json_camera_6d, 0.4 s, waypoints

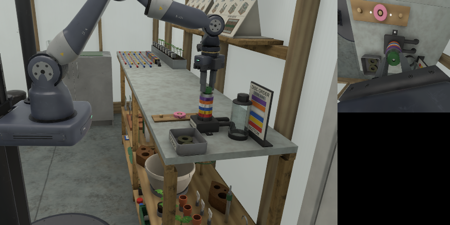R 143 -92 1041, -4 94 35, 80 -18 57, 32. Base. Camera 434, 4 -94 -35
{"arm": {"position": [0.143, -0.092, 1.041], "rotation": [-0.597, -0.300, 0.744, 0.801, -0.182, 0.570], "gripper": 0.032}, "base": [0.000, 0.000, 0.000]}

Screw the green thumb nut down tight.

{"arm": {"position": [0.143, -0.092, 1.041], "rotation": [0.284, -0.324, 0.902, 0.958, 0.130, -0.255], "gripper": 0.000}, "base": [0.000, 0.000, 0.000]}
